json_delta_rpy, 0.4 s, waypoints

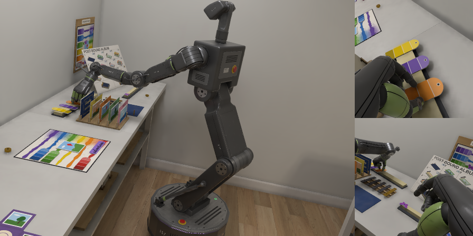R 439 -119 224, -1 58 -82, 64 63 44, 50, tips 15 2 124, 15 91 125, 6 44 74, -10 40 66, -21 39 60. L 601 488 39, 27 10 -96, 42 -91 3, 9, tips 15 -33 124, 15 -69 125, 7 -44 65, -10 -41 58, -22 -40 53. Base. Camera -932 1610 727, 54 -76 -36, -77 -62 16

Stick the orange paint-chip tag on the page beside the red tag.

{"right": {"position": {"x": 0.1, "y": -0.2, "z": -0.1}, "grip": 0.52, "thumb": {"thumb_x": -0.1, "thumb_y": 0.7, "thumb_z": 0.2}, "index": {"index_x": -0.1, "index_y": 0.9, "index_z": 0.5}, "middle": {"middle_x": 0.0, "middle_y": 0.0, "middle_z": -0.7}, "ring": {"ring_x": 0.0, "ring_y": 0.3, "ring_z": -0.2}, "little": {"little_x": 0.2, "little_y": 0.0, "little_z": 0.1}}, "left": {"position": {"x": 0.2, "y": -0.5, "z": 9.5}, "grip": 0.00, "thumb": {"thumb_x": 0.9, "thumb_y": -14.9, "thumb_z": -5.3}, "index": {"index_x": 2.0, "index_y": 15.1, "index_z": -4.0}, "middle": {"middle_x": 0.0, "middle_y": -1.0, "middle_z": -2.1}, "ring": {"ring_x": -0.1, "ring_y": -0.3, "ring_z": -1.6}, "little": {"little_x": 0.1, "little_y": -0.8, "little_z": -1.0}}, "base": {"forward": -0.1, "left": 0.0, "turn_left": 0.0}}
